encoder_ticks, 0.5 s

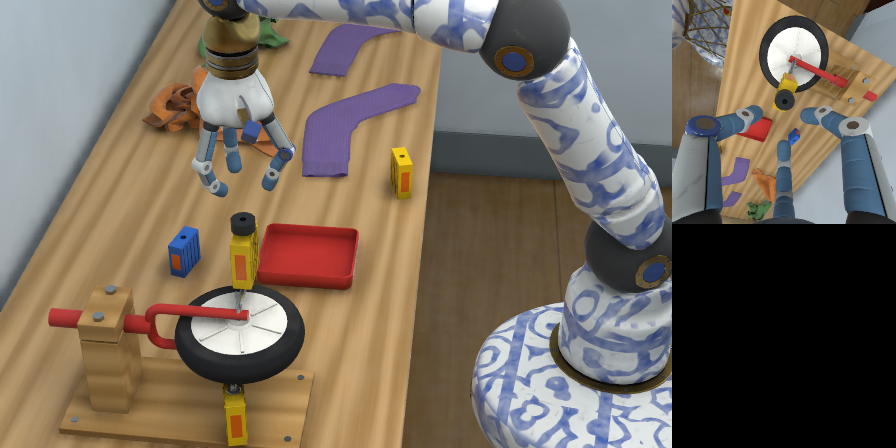R joints -32 24 -37 74 14 86 -4, 536 60 336, 0 -1 -100, 100 3 0, 48, tips 0 -36 146, 26 15 146, -26 15 146. Torso joints 460. Base. Camera 117 1136 1091, 22 -78 -58, -96 -27 0
1682,2323,1631,2895,2206,3025,1997,48,0,-36,146,26,15,146,-26,15,146,460,0,0,2048

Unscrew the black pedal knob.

1617,2339,1548,2930,2242,3000,2483,41,0,-30,147,25,15,147,-25,15,147,460,0,0,2048
